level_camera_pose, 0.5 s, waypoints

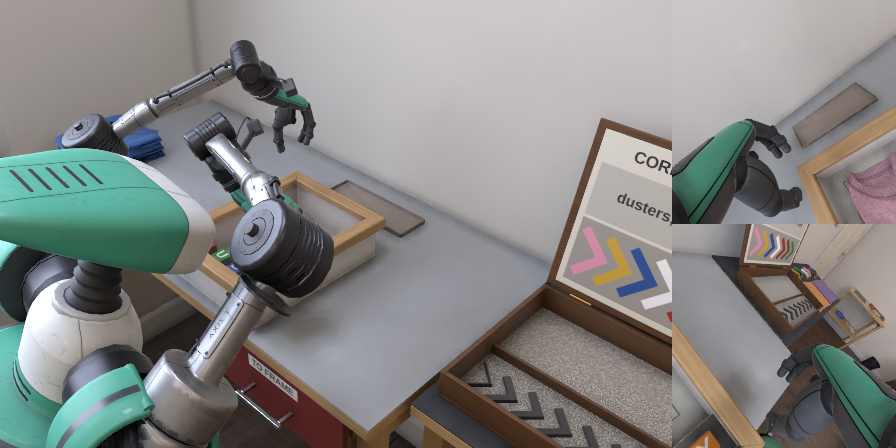R -81 694 949, 2 100 0, 90 -2 -43, 47, tips 15 16 124, 24 77 125, 6 78 125, -10 40 67, -21 39 60. L -80 688 1324, -2 100 -2, -70 -3 -72, 47, tips 15 -16 124, 24 -78 126, 7 -78 125, -10 -40 66, -22 -39 59. Base. Camera 873, 1 56 83, 100 -2 0
R480674487502600500590498457047t500500500i500500500m500500500r500500500l500500500 L480672581498600498430497428047t500500500i500500500m500500500r500500500l500500500 B500500500

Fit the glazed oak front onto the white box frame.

R506668472511599503598489515047t500499501i500501501l499500500 L449664583500600500430500429047i500501500
